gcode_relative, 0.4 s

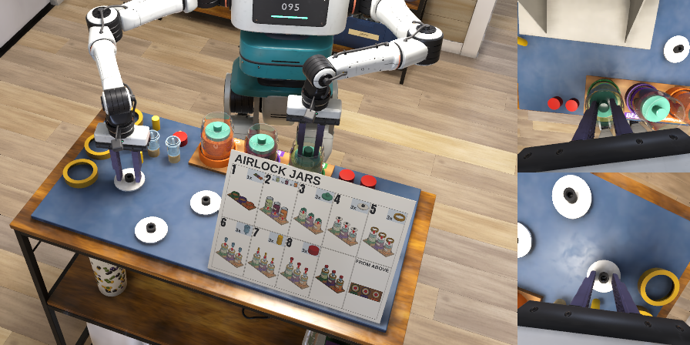R 523 -404 40, 0 1 -100, -5 -100 -1, 38. L 490 62 134, 0 0 -100, -5 -100 0, 29. Base. Camera 1689 -67 1318, -69 0 -73, -4 100 4

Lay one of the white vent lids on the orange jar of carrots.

T1 G91 G1 X0.0 Y0.0 Z0.0 A0.0 B0.0 C0.0 S12.4
